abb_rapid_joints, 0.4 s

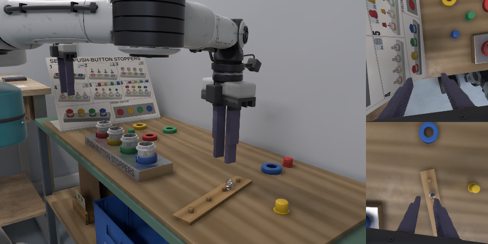R joints 89 72 -91 97 -90 87 -143, 446 -418 97, 0 1 -100, -20 -98 -1, 31. L joints 98 65 -89 119 -83 96 -131, 386 280 166, 0 0 -100, -10 -99 0, 67. Torso joints 307. Base. Camera -78 -865 344, 65 72 -25, 75 -67 0
T_ROB_R: MoveAbsJ [88.8,71.5,-91.4,96.7,-90.3,87.5,-143.5], vmax, fine, tool0;
T_ROB_R: g_MoveTo 30.7;
T_ROB_L: MoveAbsJ [98.0,64.8,-89.0,119.3,-82.9,95.6,-130.8], vmax, fine, tool0;
T_ROB_L: g_MoveTo 66.8;
Set_torso [307.3];
Set_base [0.0,0.0,0.0];

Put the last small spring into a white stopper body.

T_ROB_R: MoveAbsJ [87.4,71.8,-95.0,94.5,-91.5,82.6,-145.7], vmax, fine, tool0;
T_ROB_L: MoveAbsJ [97.9,64.8,-89.1,119.4,-83.1,95.5,-130.8], vmax, fine, tool0;
Set_torso [308.7];
Set_base [-0.1,0.0,0.0];
